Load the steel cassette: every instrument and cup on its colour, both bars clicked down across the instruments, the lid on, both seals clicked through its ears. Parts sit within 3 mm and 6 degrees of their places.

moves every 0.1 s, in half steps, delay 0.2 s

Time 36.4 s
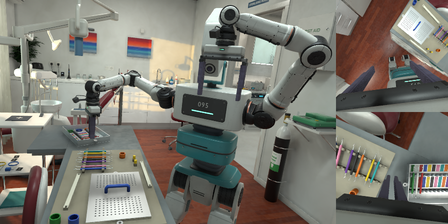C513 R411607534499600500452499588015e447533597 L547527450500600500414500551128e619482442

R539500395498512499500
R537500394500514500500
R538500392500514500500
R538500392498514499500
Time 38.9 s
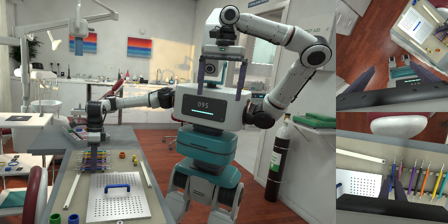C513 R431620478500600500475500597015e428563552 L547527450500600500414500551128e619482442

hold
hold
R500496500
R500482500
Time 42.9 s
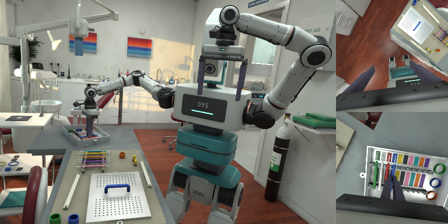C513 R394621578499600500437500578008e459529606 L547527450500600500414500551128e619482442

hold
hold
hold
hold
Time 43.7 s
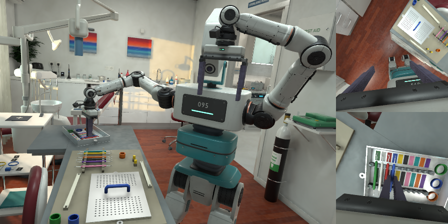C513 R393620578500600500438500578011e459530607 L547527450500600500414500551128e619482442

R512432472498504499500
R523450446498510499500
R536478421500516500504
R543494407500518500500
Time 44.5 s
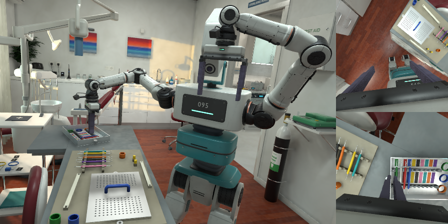C513 R405607554499600501451499587015e457527605 L547527450500600500414500551128e619482442

R543500407498520499500
R543500407498520499500
R542502408498518499500
R535514423500516500500
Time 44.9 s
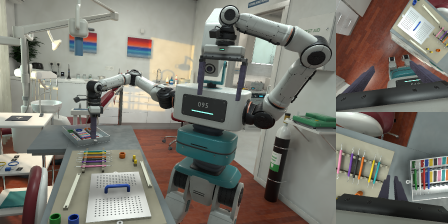C513 R415607531499600500466500594015e449531598 L547527450500600500414500551128e619482442

R525528440500512500500
R515532464498508499500
R506526487
R501516498
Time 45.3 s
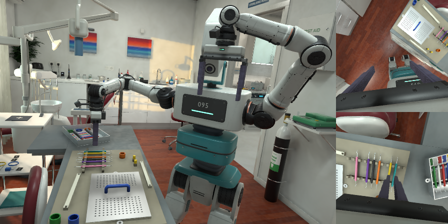C513 R421611518499600500474500597015e441538590 L547527450500600500414500551128e619482442

R500510500
hold
hold
hold
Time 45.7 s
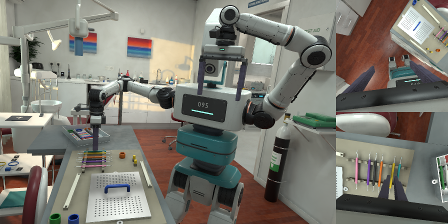C513 R421614518500600500475500597015e441538590 L547527450500600500414500551128e619482442

R502512501
R502524501
R500528500
R500522500
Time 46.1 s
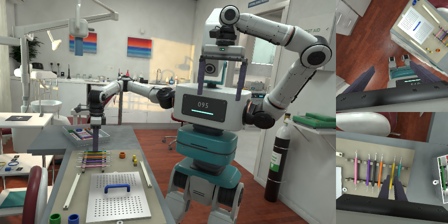C513 R421617518500600500475500597015e441538590 L547527450500600500414500551128e619482442

R500514500
R500508500
hold
hold
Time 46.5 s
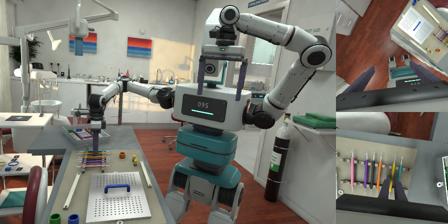C513 R421620518500600500475500597015e440538589 L547527450500600500414500551128e619482442

R500500500500500500486
hold
hold
hold
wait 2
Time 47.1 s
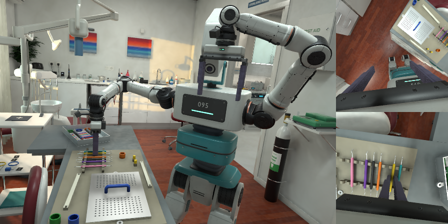C513 R421620518500600500475500597008e440538589 L547527450500600500414500551128e619482442

R500498500
R500484500
R499466502
R493442515500498500500
R485430533500494500500e522484525
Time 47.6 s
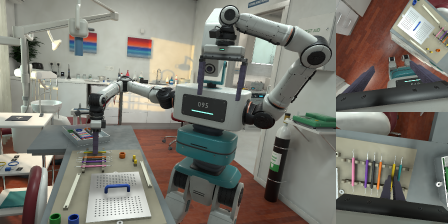C513 R421617518500600500475500597008e441538590 L547527450500600500414500551128e619482442

R472450560501488498500
R460480585503484499500
R453498596502482501500
R453500596500482500500
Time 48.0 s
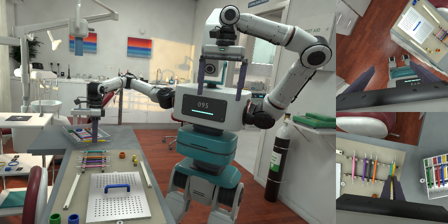C513 R415606530500600500467500595008e448532597 L547527450500600500414500551128e619482442

R453500596500482500500
R452500597502480501500e535490526
R453500596502480501500e529498522
R455500597502482501500
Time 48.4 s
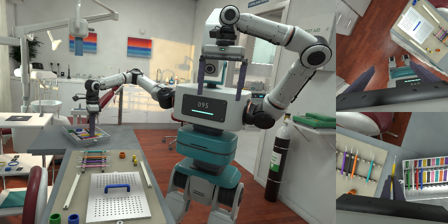C513 R404607554500600500453500588008e457527604 L547527450500600500414500551128e619482442

R454500598502482501500
R454502594502482501500
R459512583502484501500
R468526567502486501500
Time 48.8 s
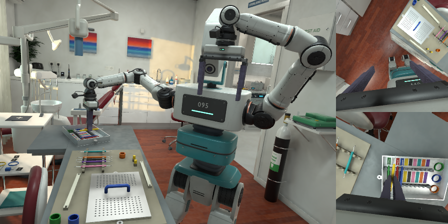C513 R394607574500600500442500581008e460527607 L547527450500600500414500551128e619482442

R480530540
R491528515502496501500
R498520503
R500510500
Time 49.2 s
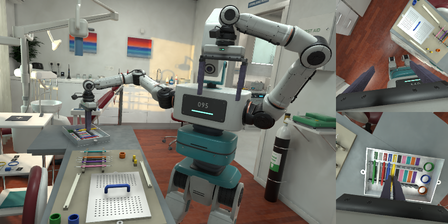C513 R390612582500600500437500578008e459528606 L547527450500600500414500551128e619482442

R501504498
hold
hold
hold
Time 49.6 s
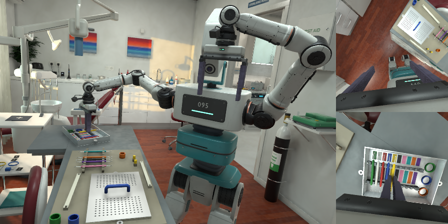C513 R390614582500600500437500578008e459528606 L547527450500600500414500551128e619482442

R502514501e501508503
R502528501e499510502
R500530500e497510501
R500526500
R500518500499500502500
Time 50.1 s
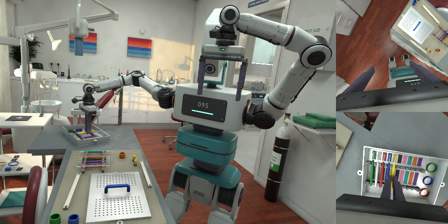C513 R391619582500600500437500578008e458530606 L547527450500600500414500551128e619482442

R500510500499500502510
R500502500500500500503
hold
hold
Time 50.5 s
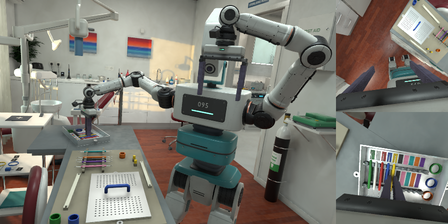C513 R391621582499600500437500578008e458531606 L547527450500600500414500551128e619482442

hold
hold
hold
hold
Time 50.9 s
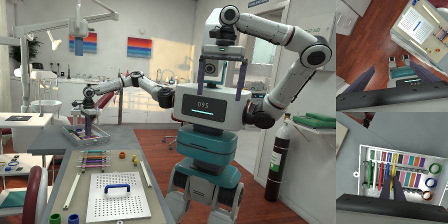C513 R391621582500600500437500578011e458531606 L547527450500600500414500551128e619482442

R500482500
R502462497
R509440482500504500500
R516430463500508500500
R529452433500510500500
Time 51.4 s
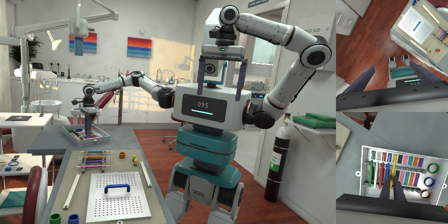C513 R391616581500600500437500578011e460529607 L547527450500600500414500551128e619482442

R539484409498514499504
R544498398498516499500e486506492
R545500396498516499500
R545500396498514499500
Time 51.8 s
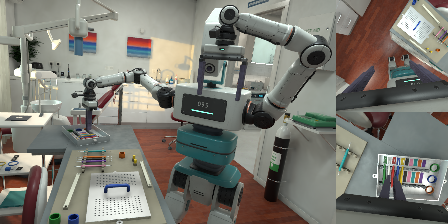C513 R399607562499600500446500584011e459527606 L547527450500600500414500551128e619482442

R545500396499514497500
R544500398499516497500
R544500398500516500500
R544500398500516500500
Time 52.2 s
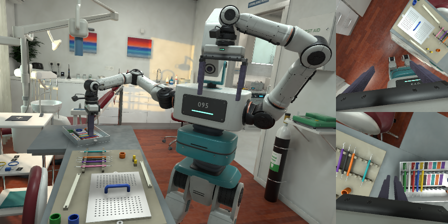C513 R407607543500600500454500589015e452529600 L547527450500600500414500551128e619482442

R544500398498516499500
R545500396498516499500
R544500398498516499500
R538512406498514499500
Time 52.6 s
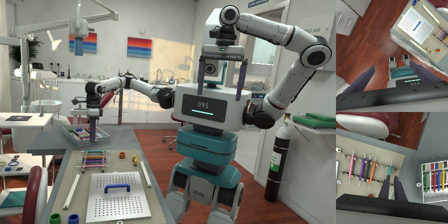C513 R417607520500600500465500594015e440539589 L547527450500600500414500551128e619482442

R532522421500512500500
R520528451500508500500
R509530482
R502522497
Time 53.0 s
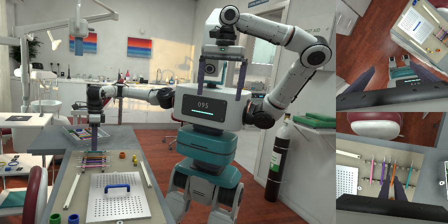C513 R425610501500600500475500597015e432551575 L547527450500600500414500551128e619482442

R500512500
hold
hold
hold
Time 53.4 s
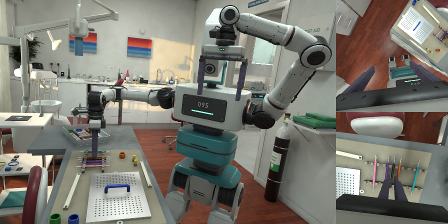C513 R425614500500600500475500597015e432551575 L547527450500600500414500551128e619482442

R500514500
R502526501
R501528503
R499520502
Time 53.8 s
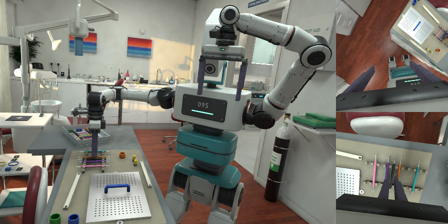C513 R425616500500600500475500597015e432551575 L547527450500600500414500551128e619482442

R500514500
R500510500
hold
hold
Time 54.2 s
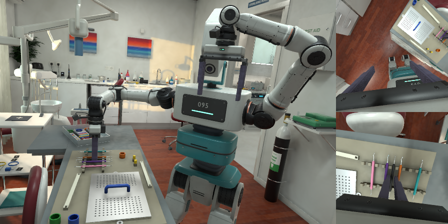C513 R425620501500600500475500597015e432552575 L547527450500600500414500551128e619482442

R500500500500500500486
hold
hold
hold
